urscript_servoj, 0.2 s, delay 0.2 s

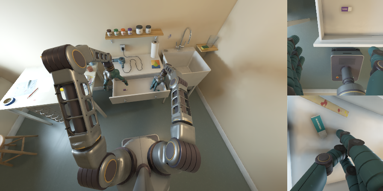R joints 20 83 9 30 -10 71 -119, 869 -295 32, -7 36 -93, -23 90 36, 0, tips 0 37 222, 37 15 249, 0 57 252, -37 15 249. L joints -11 46 -14 85 -13 51 99, 772 195 280, 0 0 -100, 0 -100 0, 202, tips 0 120 232, 37 -117 234, 0 -117 234, -37 -117 234. Torso joints 81. Camera 48 -11 1117, 54 -8 -84, -14 -99 0
servoj([0.3554, 1.4521, 0.1598, 0.5294, -0.1742, 1.2339, -2.0750]) # right
rq_move(255) # right
set_thumb([0.000, 0.037, 0.222]) # right
set_index([0.037, 0.015, 0.249]) # right
set_middle([0.000, 0.057, 0.252]) # right
set_ring([-0.037, 0.015, 0.249]) # right
servoj([-0.1915, 0.8016, -0.2494, 1.4768, -0.2219, 0.8937, 1.7265]) # left
rq_move(0) # left
set_thumb([0.000, 0.120, 0.232]) # left
set_index([0.037, -0.117, 0.234]) # left
set_middle([0.000, -0.117, 0.234]) # left
set_ring([-0.037, -0.117, 0.234]) # left
set_torso([0.081])

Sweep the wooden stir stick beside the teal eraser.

servoj([0.3693, 1.3668, 0.1798, 0.7011, -0.1913, 1.2188, -2.1840]) # right
set_thumb([0.000, 0.052, 0.210]) # right
set_index([0.037, 0.013, 0.248]) # right
set_middle([0.000, 0.032, 0.250]) # right
